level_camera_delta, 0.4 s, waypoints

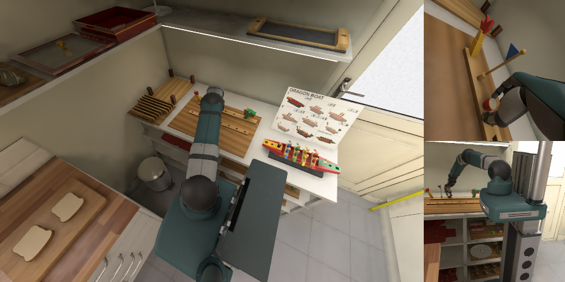R 46 803 892, 18 98 2, -12 0 99, 23, tips 15 21 124, 15 73 125, 7 44 74. Base. Head -65 55. Camera 1671, 0 82 57, 100 0 0

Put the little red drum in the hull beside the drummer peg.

R499500500500500500493t500505500i500495500m500500500 B500500500
